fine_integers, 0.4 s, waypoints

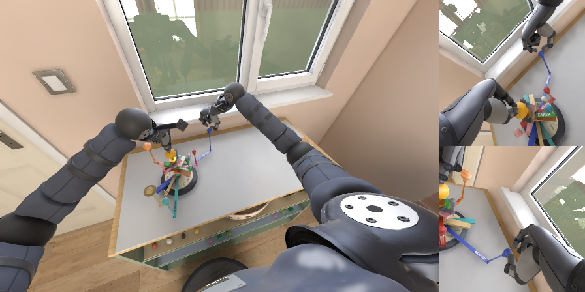R 623 -225 194, 1 1 -100, 87 49 2, 5, tips 17 32 107, 18 61 107, 7 43 74, -10 40 66, -21 39 60. L 544 -27 227, 2 -1 -100, -94 33 -2, 0, tips 15 -40 124, 17 -51 125, 6 -43 71, -10 -40 63, -21 -39 57. Base. Head -26 46. Camera 123 -35 624, 63 -30 -72, -43 -90 0
62315,-22523,19353,15840,27070,235,516,1720,3214,10680,1794,6150,10746,662,4311,7378,-971,4003,6610,-2146,3882,5961,54395,-2736,22731,-18073,25562,-272,0,1470,-3986,12411,1677,-5101,12530,586,-4342,7107,-962,-4018,6307,-2129,-3905,5709,0,0,0,-4487,8010

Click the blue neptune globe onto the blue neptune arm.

62310,-22529,19359,15841,27071,242,551,1717,3182,10724,1760,6156,10738,654,4322,7367,-973,4003,6617,-2100,3908,5894,54372,-2672,22538,-18066,25575,-309,2,1530,-4430,12294,1748,-4618,12368,586,-4343,6900,-964,-4073,6152,-2118,-3951,5596,2,-4,0,-4516,8010
